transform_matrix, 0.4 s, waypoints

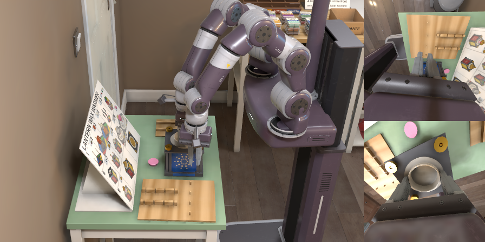R 387 64 132, 0 -1 -100, -30 -95 1, 76. L 375 266 184, 0 -1 -100, 96 -28 0, 13. Base. Camera 552 1551 1213, -9 -82 -56, -100 9 1
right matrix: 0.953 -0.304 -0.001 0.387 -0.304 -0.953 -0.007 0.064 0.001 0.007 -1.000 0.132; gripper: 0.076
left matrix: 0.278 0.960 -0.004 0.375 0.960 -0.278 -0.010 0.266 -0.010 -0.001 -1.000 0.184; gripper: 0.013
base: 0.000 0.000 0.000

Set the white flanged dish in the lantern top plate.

right matrix: 0.953 -0.304 -0.002 0.387 -0.304 -0.953 -0.007 0.064 0.001 0.008 -1.000 0.132; gripper: 0.091
left matrix: 0.278 0.961 -0.004 0.375 0.960 -0.278 -0.009 0.266 -0.010 -0.002 -1.000 0.184
